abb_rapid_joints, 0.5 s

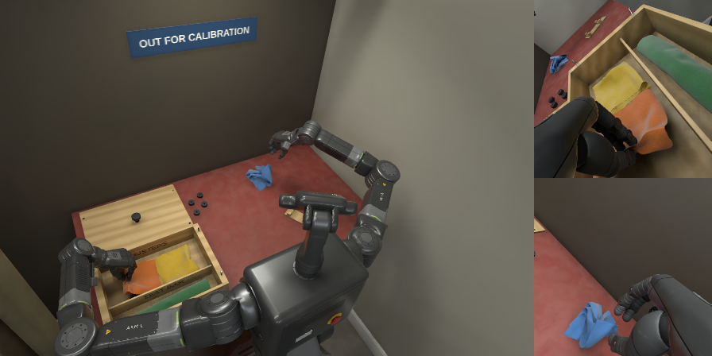R joints 93 57 -78 93 74 -62 24, 582 -280 1103, 13 3 -99, 96 25 14, 22, tips 15 28 124, 23 65 125, 6 65 125, -10 40 66, -21 39 59. L joints 62 72 -68 81 120 -80 -88, 410 405 916, 0 -1 -100, -1 100 -1, 1, tips 14 -34 126, 25 -50 125, 4 -51 126, -10 -43 56, -22 -41 51. Torso joints 320. Base. Camera -318 369 2026, 59 -41 -69, -49 -87 9
T_ROB_R: MoveAbsJ [93.0,57.0,-77.9,93.3,74.3,-61.8,24.1], vmax, fine, tool0;
T_ROB_R: g_MoveTo 22.5;
T_ROB_R: Set_thumb [14.9,28.0,124.4];
T_ROB_R: Set_index [23.3,65.5,125.0];
T_ROB_R: Set_middle [6.2,65.4,125.4];
T_ROB_R: Set_ring [-9.8,40.4,66.3];
T_ROB_R: Set_little [-21.4,39.1,59.4];
T_ROB_L: MoveAbsJ [62.1,72.0,-67.5,80.6,119.9,-80.0,-88.0], vmax, fine, tool0;
T_ROB_L: g_MoveTo 1.0;
T_ROB_L: Set_thumb [14.1,-34.3,125.8];
T_ROB_L: Set_index [25.4,-49.5,125.5];
T_ROB_L: Set_middle [4.3,-51.0,126.3];
T_ROB_L: Set_ring [-10.3,-43.2,56.1];
T_ROB_L: Set_little [-21.8,-41.5,51.0];
Set_torso [320.5];
Set_base [0.0,0.0,0.0];

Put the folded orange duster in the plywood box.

T_ROB_R: g_MoveTo 22.4;
T_ROB_R: Set_thumb [14.8,27.3,124.1];
T_ROB_R: Set_index [23.3,65.5,124.9];
T_ROB_R: Set_middle [6.1,65.3,125.4];
T_ROB_R: Set_ring [-9.8,40.6,65.9];
T_ROB_R: Set_little [-21.3,39.2,59.2];
T_ROB_L: MoveAbsJ [61.1,71.6,-67.6,78.3,120.0,-80.2,-90.3], vmax, fine, tool0;
T_ROB_L: g_MoveTo 0.0;
T_ROB_L: Set_thumb [16.5,-58.7,117.2];
T_ROB_L: Set_index [20.8,-38.6,120.8];
T_ROB_L: Set_middle [4.9,-40.2,120.6];
T_ROB_L: Set_ring [-10.4,-43.5,56.0];
T_ROB_L: Set_little [-21.1,-40.6,51.6];
Set_base [0.1,-0.1,0.0];
